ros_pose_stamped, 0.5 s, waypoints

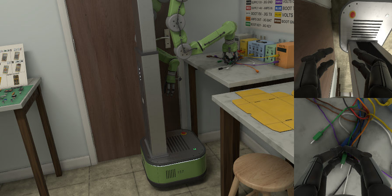R 417 -129 874, 21 37 -90, 86 -51 0, 0, tips 18 -8 146, 18 7 147, -18 14 146, -18 -14 147. L 56 192 600, -25 0 -97, 0 -100 0, 50, tips 18 33 146, 18 -33 146, -18 -33 146, -18 33 146. Base. Camera -407 -1714 1305, 14 93 -35, 98 -19 -10
right_pose: {position: {x: 0.4168, y: -0.1292, z: 0.8738}, orientation: {x: -0.848, y: -0.483, z: -0.190, w: 0.110}}
right_gripper: {position: 0.0000}
right_thumb: {thumb_x: 0.0182, thumb_y: -0.0082, thumb_z: 0.1464}
right_index: {index_x: 0.0184, index_y: 0.0074, index_z: 0.1467}
right_middle: {middle_x: -0.0184, middle_y: 0.0144, middle_z: 0.1464}
right_ring: {ring_x: -0.0184, ring_y: -0.0136, ring_z: 0.1472}
left_pose: {position: {x: 0.0556, y: 0.1919, z: 0.5999}, orientation: {x: -0.992, y: -0.001, z: 0.125, w: 0.000}}
left_gripper: {position: 0.0500}
left_thumb: {thumb_x: 0.0184, thumb_y: 0.0331, thumb_z: 0.1464}
left_index: {index_x: 0.0184, index_y: -0.0329, index_z: 0.1464}
left_middle: {middle_x: -0.0184, middle_y: -0.0329, middle_z: 0.1464}
left_ring: {ring_x: -0.0184, ring_y: 0.0329, ring_z: 0.1464}
base: {forward: 0.0000, left: 0.0000, turn_left: 0.000}

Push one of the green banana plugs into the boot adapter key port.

right_pose: {position: {x: 0.4169, y: -0.1293, z: 0.8735}, orientation: {x: -0.848, y: -0.483, z: -0.190, w: 0.110}}
right_thumb: {thumb_x: 0.0182, thumb_y: -0.0038, thumb_z: 0.1444}
right_index: {index_x: 0.0184, index_y: -0.0008, index_z: 0.1432}
right_middle: {middle_x: -0.0184, middle_y: 0.0066, middle_z: 0.1442}
right_ring: {ring_x: -0.0184, ring_y: -0.0040, ring_z: 0.1437}
left_pose: {position: {x: 0.0556, y: 0.1918, z: 0.5999}, orientation: {x: -0.992, y: 0.000, z: 0.125, w: 0.000}}
left_gripper: {position: 0.0504}
left_thumb: {thumb_x: 0.0184, thumb_y: 0.0329, thumb_z: 0.1463}
left_index: {index_x: 0.0184, index_y: -0.0326, index_z: 0.1470}
left_middle: {middle_x: -0.0184, middle_y: -0.0326, middle_z: 0.1470}
left_ring: {ring_x: -0.0184, ring_y: 0.0326, ring_z: 0.1470}
base: {forward: 0.0001, left: 0.0000, turn_left: 0.000}
